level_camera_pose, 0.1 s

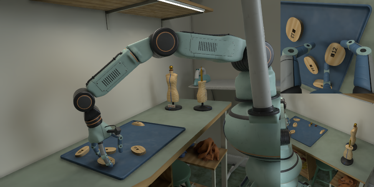R -150 387 784, 25 96 15, -82 29 -49, 79, tips 0 -44 146, 43 22 146, -44 23 146. Base. Camera 419, -2 19 98, 100 9 0
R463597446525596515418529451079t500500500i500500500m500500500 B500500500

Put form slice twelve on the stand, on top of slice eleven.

R465589447524596515416528454064t500501500i493499499m508498499
